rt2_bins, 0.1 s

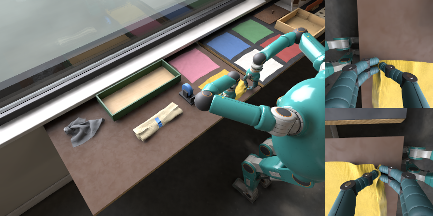R 412 -116 16, -1 0 -100, -100 -1 1, 1, tips 0 -9 143, 12 9 145, -12 9 145. L 409 114 15, -3 -1 -100, 100 0 -3, 0, tips 0 8 143, 12 -8 145, -12 -7 145. Base. Camera -13 943 1119, 48 -37 -80, -63 -77 -2

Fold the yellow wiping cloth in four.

0 128 128 128 128 128 128 252 128 130 127 128 126 128 128 126 127 128 128 129 128 128 128 251 128 127 128 128 129 128 128 129 128 128 128 128
